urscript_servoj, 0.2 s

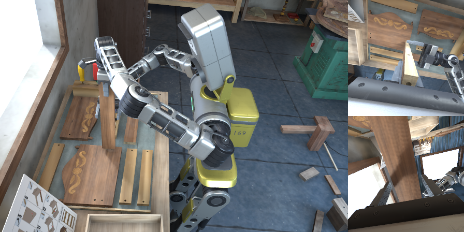R joints 65 56 -92 88 3 58 -118, 446 -117 241, 2 100 0, -100 2 0, 80. L joints 113 -12 -94 54 -67 96 -114, 444 -114 377, 0 0 -100, -2 -100 0, 18. Torso joints 465. Base. Camera 282 883 1166, -9 -74 -67, -99 2 11
servoj([1.1318, 0.9794, -1.6130, 1.5281, 0.0439, 1.0072, -2.0682]) # right
rq_move(70) # right
servoj([1.9646, -0.2104, -1.6358, 0.9462, -1.1708, 1.6822, -1.9975]) # left
rq_move(214) # left
set_torso([0.465])
set_base([0.000, 0.000, 0.0000])

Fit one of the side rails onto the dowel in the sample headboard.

servoj([1.1281, 0.9931, -1.6098, 1.5160, 0.0410, 1.0330, -2.0671]) # right
servoj([1.9591, -0.2087, -1.6349, 0.9490, -1.1691, 1.6766, -1.9966]) # left
rq_move(255) # left
set_base([0.000, 0.000, 0.0001])
